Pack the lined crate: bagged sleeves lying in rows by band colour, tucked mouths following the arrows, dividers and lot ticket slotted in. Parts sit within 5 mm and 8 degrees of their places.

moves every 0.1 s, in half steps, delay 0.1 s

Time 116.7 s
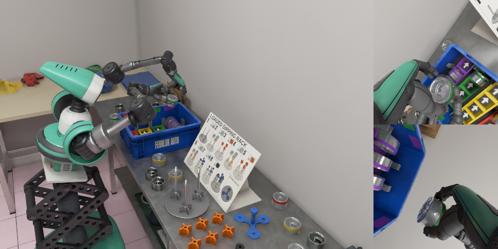C530 R487707672589538476526499597060t516508625i524583625m507583625r490543556l478542551e460676580 L489697670464593509410468472071t515496625i524410625m507410626r490460562l479461556e408673683

R496578507512508511500 L502490511499504496500r500500502
R496596509517510516500 L494494534496512491500r500500502
R491594510522514519500e515544522 L487494558491520484500r500500502l500500501
R482576508526518522500 L469498579488526479500
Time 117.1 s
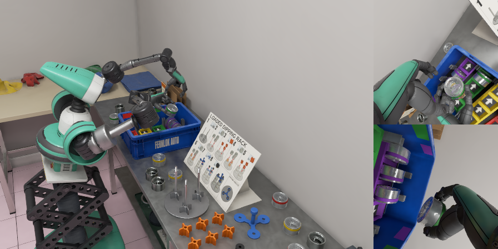C530 R486726673583550475534491594060t516508625i524583625m507583625r490543556l478542551e464685584 L489696676471595509406473480073t515497625i524409626m507409626r490460564l479462558e404673692

R476550505531520526500 L452506585489528477500r500500502l500499501e410512631
R470528503534522528500 L428522574490524479500
R469514499536524531500 L409538557491520484500
R467510499538524531500 L396550544492516488500
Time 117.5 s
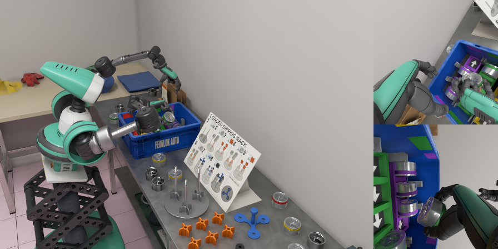C530 R481735674570568477549479585060t516508625i524583625m507583625r490543556l478542551e465691587 L479699691485599506401486497073t515497625i524409625m507409626r490460566l479461559e390675713

R469510501538524531500e506522501 L391554538492514490500
R472512506537524533500 L388556534494512490500
R477514509537526533500 L387558536494512490500e372560548
R484518515537526533500 L387558536495512493500
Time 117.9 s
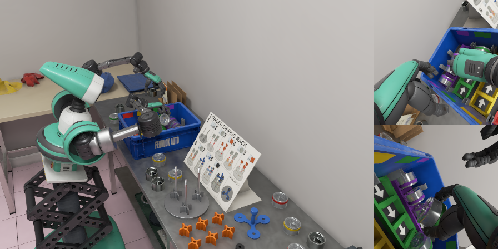C530 R475738676548587488568471567060t516508625i524583625m507583625r490543556l478542551e467696587 L457711699495600503400495507073t515497625i524409625m507409626r490460566l479461559e365687732

R487520520538524531500 L389558538495510495500
R491524521533522528500 L390558540497508497500
R494528517528518523500e504530501 L392560543498506498500
R497526512519512515500e502520498 L392562543
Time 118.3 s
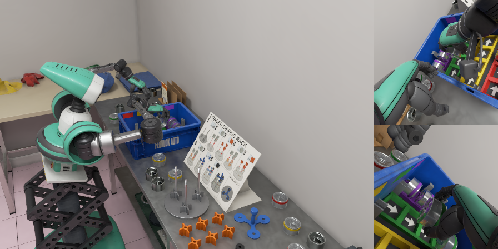C530 R472745681527596507585473544060t516508625i524583625m507583625r490543556l478542551e469706587 L431724709501600500401501514073t515497625i524409625m507409626r490460566l479461559e331705736

R499520506510506509500 L394562543500500502500
R500510502505502503500 L395560546
L395562546
L399562545e408564426
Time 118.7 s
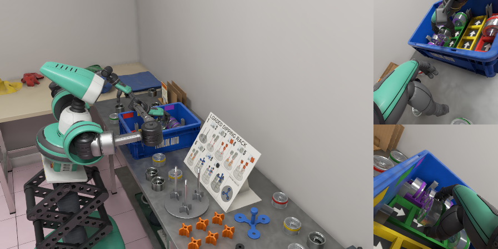C530 R472748682523597511588474540060t515508625i524583625m507583625r490543556l478542551e469709587 L413736717501600500401501514073t515497625i524409625m507409626r490460566l479461559e313716729

L407558540e425558425
L425548530e447542436
L446540520
R500496500 L473522512
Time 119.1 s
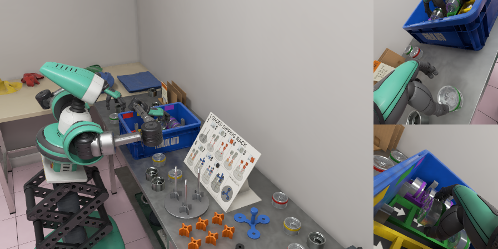C530 R472748682524597511588474541060t515508625i524583625m507583625r490543556l478542551e469709587 L394748725501600500401501515073t515497625i524409625m507409626r490460566l479461559e295729711

L488512506
hold
hold
hold
hold
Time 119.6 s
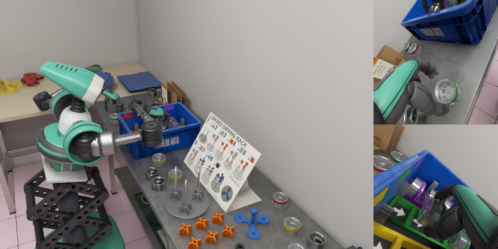C530 R472749682524597511588474541060t515508625i524583625m507583625r490543556l478542551e469709587 L393750726500600500401500515073t515497625i524409625m507409626r490460566l479461559e294729710

hold
R498492498
hold
hold
hold
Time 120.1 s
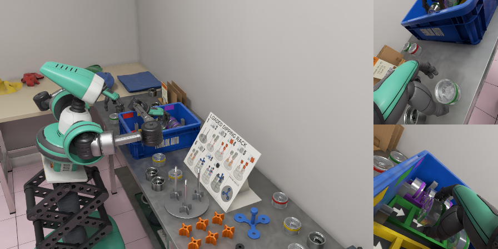C530 R471748682524597511588474541060t515508625i524583625m507583625r490543556l478542551e469709587 L393750726500600500401500514073t515497625i524409625m507409626r490460566l479461559e294729710

R502508500 L500510500
R504520501 L500524498
R506532499 L500538498
R506538499 L500544498
R504530501 L498534498
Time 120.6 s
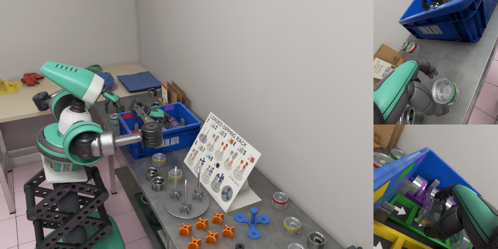C530 R473753682524597511588474541060t515508625i524583625m507583625r490543556l478542551e469712587 L393756726500600500401500514073t515497625i524409625m507409626r490460566l479461559e292729708

R502516500t501528496i498486499m499486498 L498522498t500499500i500502500m500502500e499508494
R500504500t500509500i499495500m500495500 Lt500496500i500505500m500505500e499508496
Rt500499500i500501500m500501500
Rt500499500i501501500 Lt499496500i500505500m500505500
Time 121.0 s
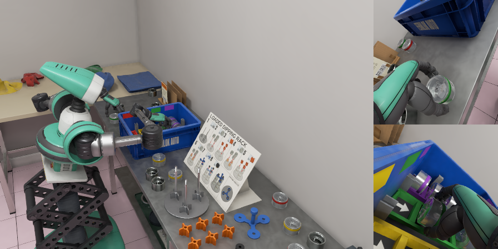C530 R473757682524597511588474541061t515508625i524583625m506584626r490543556l478542551e469713587 L393760726500600500401500514070t516496625i524411625m507411626r490460566l479461559e292730707

Rt500499500i501502500m500502500 Lt499497500i500505500m500500499
Rt500499500i500502500m500502500 Lt500497500i500505500
Rt500497500i500503500m500503500 Lt500497500i499500500
Rt500498500r500499501l500499501 Lt500495500i499502500m500504500r500499499
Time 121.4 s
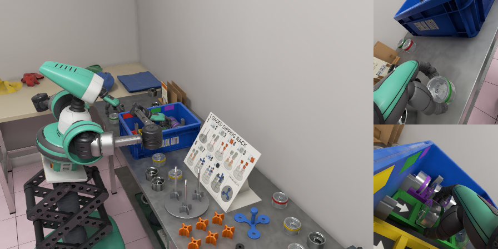C530 R473757682524597511588474540065t515505625i524585625m507586626r490543556l478542551e469713587 L393760726500600500401500514063t515493625i524416625m507413625r490460566l479461559e292730707

Rt500500499r500499502l501497503 Lt501488500i499506500m500508500r500500497l500500498
Rt500502500r500498506l501497504 L500500500t501482499i500510500m500511499
Ri499500500r500499504l501499505 L500498500i500510499r500500497l501500497
R498490498r500497504l500500504 L500490500t501481498i499510499r500500497
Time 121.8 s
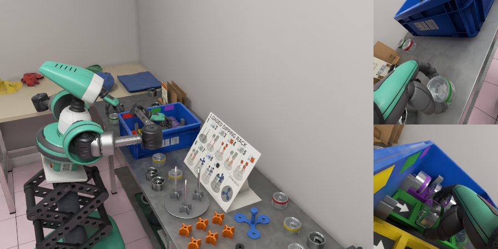C530 R473757682524597511588474540068t515504624i524587625m507588625r490542558l478540553e469713587 L393760726500600500401500514060t515491625i524416626m507415625r490460564l479461558e292730707

R497480497t500501500r500499505l500500502 L503478503i499510499m499509499r500500497l501499498
R497466497l500500502 L514458509r500500497l500500498
R495462497t500497500i500504500m500503500r500501503 L528440519502498502500r500500497l500500498
R497468497m500504500l501500502 L552426533501496504500
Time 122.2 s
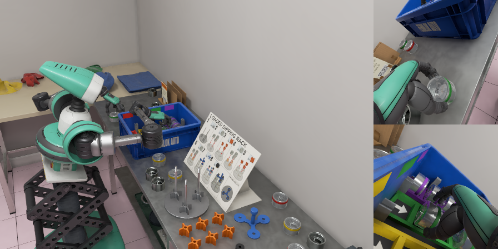C530 R473753682524596511588474541067t515506624i523587625m507588625r490540564l478539557e469711586 L394756727500600500401500515060t515491625i524417625m506415626r491460561l479460555e293729710

R498480500r500500501 L570422545501494504500t500481498m500509498r500499497l500499498e577456583
R500490500e500488502 L582422554503494505500e588452582
R498496500 L587422559505492505500
L589422558505492505500r499499499l500499498
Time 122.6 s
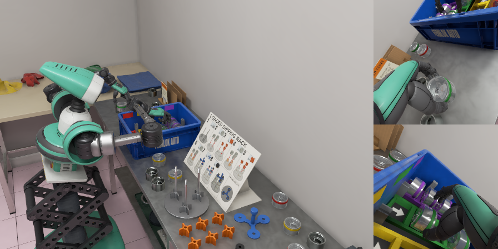C530 R472748682524597511588474540073t515503625i524591625m507591625r490540566l479539559e469708586 L410739737496600501401496510060t515491625i524417625m506415625r491459557l479459552e313716729

L589426551503492505500
L592428538503494503500
L594432518503494503500r500498499
L599438490505494503500
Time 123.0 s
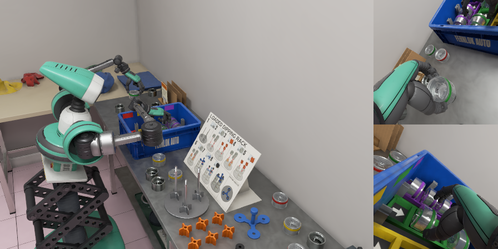C530 R472748682524597511588474541074t515503625i524591625m507591625r490540566l479539559e469709587 L426726746492600502400492506060t515491625i524417625m506415625r490459557l478459551e330707735

R500498498 L602442468505494503500
L605444454503496503500e600444492
R498498498 L606446449503496503500e605440481
R493494494495496497500 L607446447503496503500
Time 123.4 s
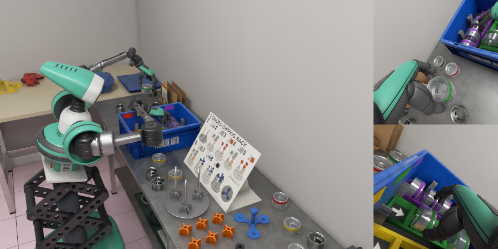C530 R472748682524597511588474541074t515503625i524591625m507591625r490540566l479539559e469709586 L447714741489599504401489502060t515491625i524417625m506415625r490457556l478458551e352695736

R487488487490492491500 L605446446503496503500
R474478478481486485500 L603448444503496503500
R462470469472480477500 L598452438503494503500
R453464463467476472500 L583462427503492503500e589462434
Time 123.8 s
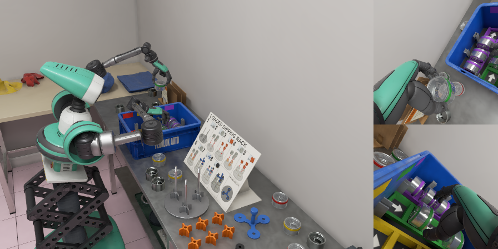C530 R469745678530595503582472550074t515503625i524591625m507591625r490540566l479539559e468704587 L472702728485599505401485499060t515491625i524417625m506415625r490457556l478458551e381683724

R450462460464476471500 L565472412505490505500e575466433
R453456464462474471500 L543486395506488510500e555472439
R461446475464474469500 L527498381508486512500e546474441
R473430492466474472500 L519504375508484512500e543476440
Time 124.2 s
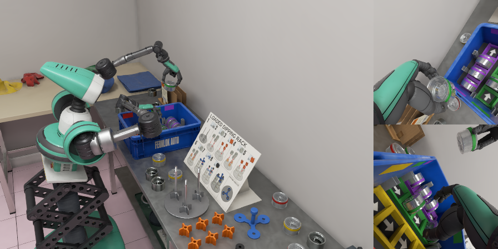C530 R461738671548587488567472569074t515503625i524591625m507591625r490540566l479539559e466696588 L483698711480598506402481492060t515491625i524417625m506415625r490457556l478458551e392678714

R488414508466476472500 L517506373508482512500e547480431
R511402517466476472500 L516506376507482514500e549486421
R533400516466476472500 L514506386505484513500e546492418
R558406507466476472500 L510502410504488509500e537494430
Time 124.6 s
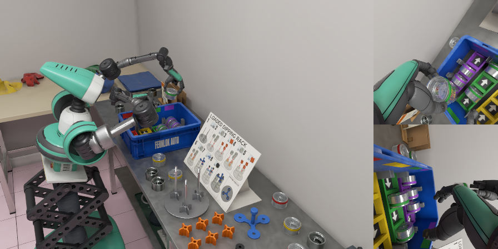C530 R459721671567571479548480585074t515503625i524591625m507591625r490540566l479539559e461684590 L486700685470595509406472478060t515491625i524417625m506415625r490457556l478458551e401674699

R572418498466476472500 L507502436503492507500e524500448
R572432492471480475500 L504500466e513500470
R560450491478484481500 L501500486
R539470492484488488500 L500498498500500500500
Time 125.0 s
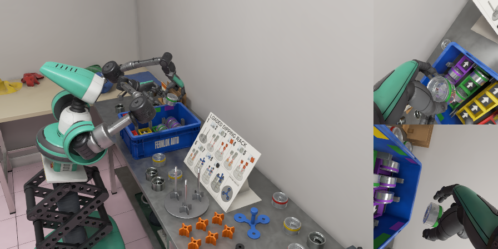C530 R473702671582552476531495595074t515503625i524591625m507591625r490540566l479539559e460676583 L488701671464593509409468472060t515491625i524417625m506415625r490457556l478458551e407673688

R519482496492494492500
L498496500
hold
L498496502
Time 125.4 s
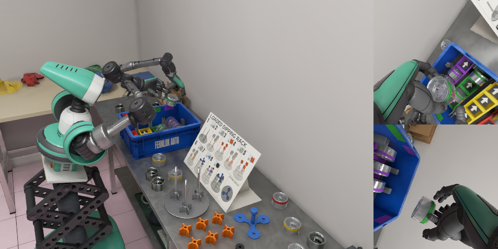C530 R479698670587545477525500597074t515503625i524591625m507591625r490540566l479539559e460675579 L488701670464593509410468472060t515491625i524417625m506415625r490457556l478458551e407673688

hold
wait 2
R498500500
R498502500
hold
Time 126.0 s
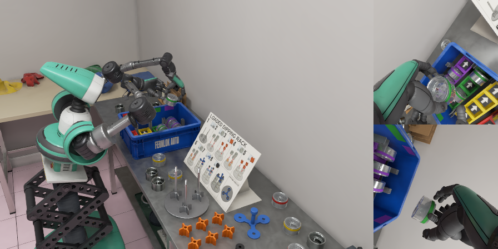C530 R479698670586545477525500597074t515503625i524591625m507591625r490540566l479539559e460676579 L488701671464593509409468472060t515491625i524417625m506415625r490457556l478458551e407673688

hold
hold
R507504504500498500500
R519512508
R531520509
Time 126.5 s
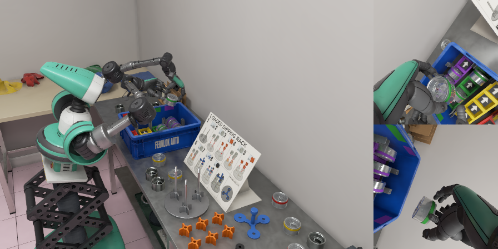C530 R479699671587545478525500597074t515503625i524591625m507591625r490540566l479539559e460676579 L488701671464593509409468472060t515491625i524417625m506415625r490457556l478458551e407673688

R537522507
R530516503
R519508498t500502500i500497500m500497500e502500492
R509502498t500504500i500495500m500495500e499496494
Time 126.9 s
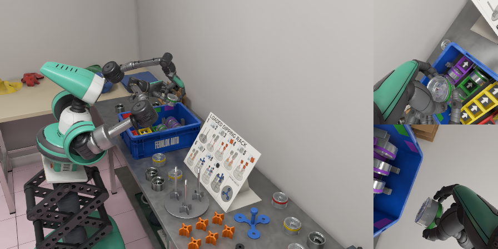C530 R487703672587545478525500597074t515503625i524591625m507591625r490540566l479539559e462679579 L488701671464593509410468472060t515491625i524417625m506415625r490457556l478458551e407673688

Rt500504500
Rt500504500i500495500m500495500
Rt500499500i500495500m500495500
Ri500495500m500495500
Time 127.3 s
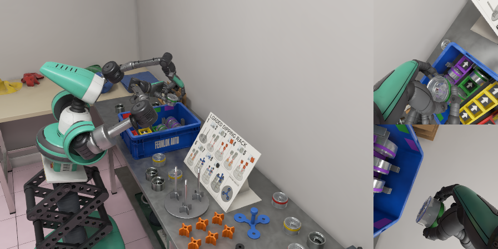C530 R487703672587545478525500597065t515505624i523585625m507585625r490540566l479539559e462679578 L488701671464593509409468472060t515491625i524417625m506415625r490457556l478458551e407673688

Ri501500500m500499500
Rt500514500i500495500m499495499r500500499l500500499
Rt501528497i499489499m499489497r500500497l500500497
Rt502537494i498483498m499483496
Ri498483498r500500497 L498498498t500486499i500507500m500507499
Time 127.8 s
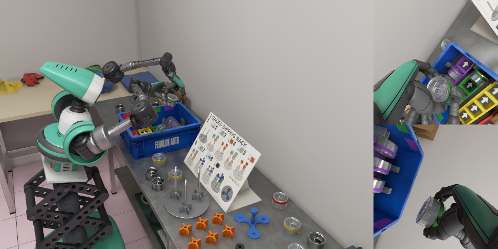C530 R487703672587545478525500597061t515507625i524583625m506583625r490540564l479539557e462679578 L488701671464593509410468472060t515491625i524417625m506415625r490457556l478458551e407673688

Rt502536493i499480497m500481496r500500497l501501498 L498498498t500495500i500503500m500503500
Rl501501498 Lt500501500i500499500m500499500
Ri499481497r500500497l501501498 Lt500501500i500499500m500499500
R498498500r500500497l500500498 Lt500502500i500498500m500498500
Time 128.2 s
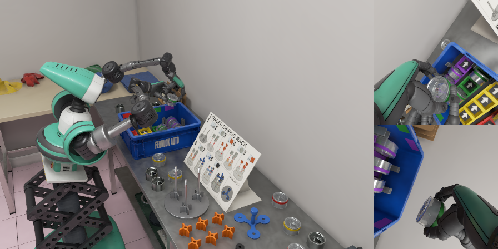C530 R487703672587545478525500597060t516507625i524582625m507582625r490540561l479540555e462679578 L488701671465593509409468472063t515492625i524416626m506414626r490457556l478458551e407673688

Lt500502500i500498500m500498500
Rt501536493m499482496r500501497l500500498 Lt500503500i500497500m500497500
Lt500502500i500497500r500501502l500501501
Lm500499500r500502504l500501503
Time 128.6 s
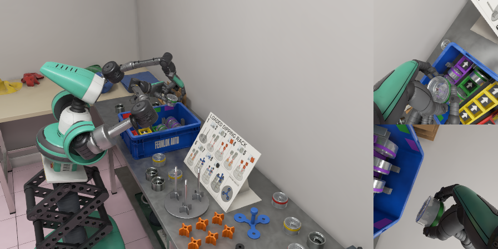C530 R487704672587545478525500597060t516508625i524582625m507582625r490540558l479540552e462679578 L488701670464593509410468472068t515495625i524413626m506411625r490457556l478458551e407673688

Rt500536493r500501499l500501499 L502494500r500501503l500502506
R496498499 L504486499i500499500r500501506l501501505
R488504499 L507480497l500500502
R473512500r499502499 L506480501t500502500i500497500m500498500l500500502
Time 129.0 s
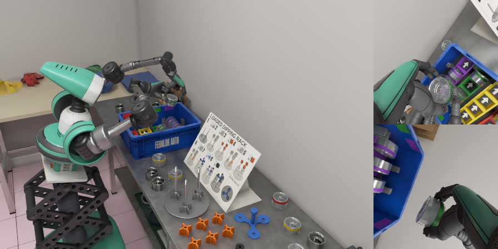C530 R487704672587545478525500597060t516508625i524582625m507582625r490541557l478541551e462679579 L489698670464593508410468472070t515496625i524411626m506411625r490459562l478460556e408673685

R450528503 L502490517499504496500r500500502l500500502
R431540505502502502500 L501504539496510489500r500500502
R427544512508506508500 L500520572494516482500l501500502
R436542518515510514500 L498532596491520477500r500500502
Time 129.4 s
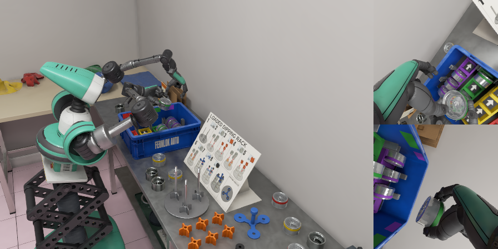C530 R475712673585547477526498596060t516508625i524582625m507582625r490543556l478541551e461680584 L490699678471595509406474479073t515497625i524409626m506409625r490459565l478460558e405674694

R458534521522516521500e493514539 L499542611489524475500e441532616
R478524524528522529500 L503548613489524475500e442542602
R492516525532526532500 L505554614490520479500e453548581
R496514526533526534500 L509560611491516484500
